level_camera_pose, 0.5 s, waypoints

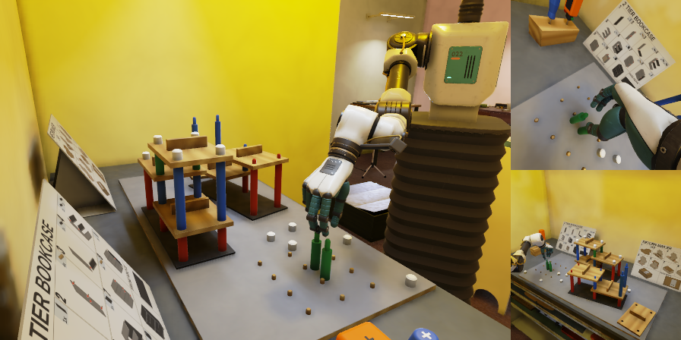R 154 316 643, 0 100 0, -70 0 -71, 30, tips 15 24 124, 23 69 125, 6 69 125, -10 40 66, -21 39 59. Base. Camera 450, 0 30 96, 100 -1 0
R539579411500600500430500429030t500500500i500500500m500500500r500500500l500500500 B500500500

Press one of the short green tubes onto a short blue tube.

R540580410500600500428500431025t500504500i500496500m500496500 B501500500
